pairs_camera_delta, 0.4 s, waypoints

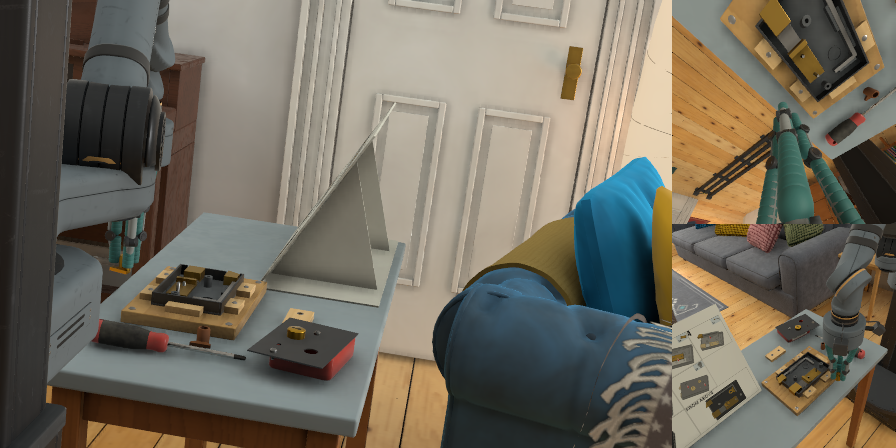R -298 45 1570, -13 96 24, 98 15 -8, 15. Camera 529, 12 -96 -24

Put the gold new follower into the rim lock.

position x=+70 y=-1 z=-4 rotation rx=+1.0 ry=-9.4 rz=-2.2 grip=-15
